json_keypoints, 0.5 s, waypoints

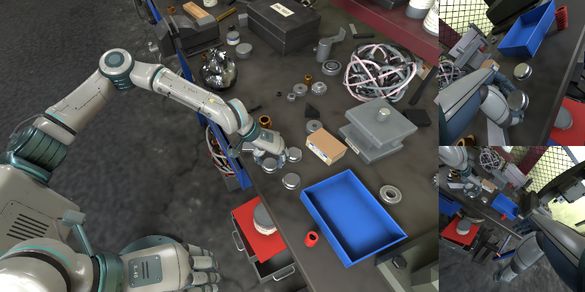R 489 0 241, 0 0 -100, 91 41 0, 93, tips 15 -10 122, 21 103 119, 4 105 123, -13 105 119, -28 101 98. L 631 356 17, 0 -1 -100, -100 0 0, 43, tips 15 -16 122, 24 -75 123, 6 -72 123, -8 -30 73, -17 -31 64. Camera 628 -43 683, -21 55 -81, 98 16 -14
{"right": {"points": [489.1, -0.2, 361.4, 437.4, -23.1, 241.5, 540.8, 22.8, 241.4], "thumb": [14.8, -9.7, 122.0], "index": [21.3, 103.4, 119.1], "middle": [3.9, 105.1, 122.9], "ring": [-12.6, 105.4, 119.5], "little": [-28.4, 101.5, 98.4]}, "left": {"points": [631.0, 357.7, 136.6, 600.1, 356.2, 16.5, 662.7, 356.2, 16.7], "thumb": [15.2, -15.7, 121.9], "index": [23.5, -74.6, 122.6], "middle": [6.1, -72.1, 122.8], "ring": [-8.3, -29.7, 72.6], "little": [-17.4, -30.8, 64.0]}}

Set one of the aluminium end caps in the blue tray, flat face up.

{"right": {"points": [489.2, -0.2, 361.3, 437.4, -23.1, 241.3, 540.8, 22.7, 241.2]}, "left": {"points": [633.8, 355.1, 183.0, 610.4, 353.9, 62.9, 658.2, 354.0, 63.1], "thumb": [15.3, -22.7, 120.9], "index": [23.4, -72.4, 122.3], "middle": [6.1, -67.6, 121.8], "ring": [-8.3, -28.7, 68.7], "little": [-16.7, -30.8, 62.4]}}
